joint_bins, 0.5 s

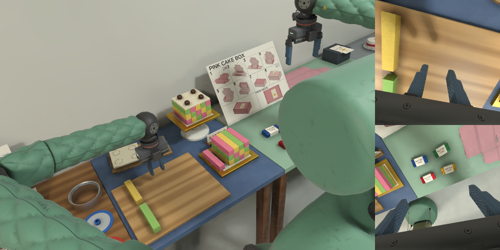R joints 105 62 -93 95 -82 99 -146, 790 -462 1140, 0 0 -100, 0 -100 0, 110. L joints 96 42 -110 105 90 -73 73, 766 175 870, 0 0 -100, 19 -98 0, 34. Torso joints 640. Camera -81 269 1642, 79 -22 -58, -35 -93 -12

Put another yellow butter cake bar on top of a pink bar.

127 129 127 128 128 126 128 255 123 155 123 128 121 134 103 80 133
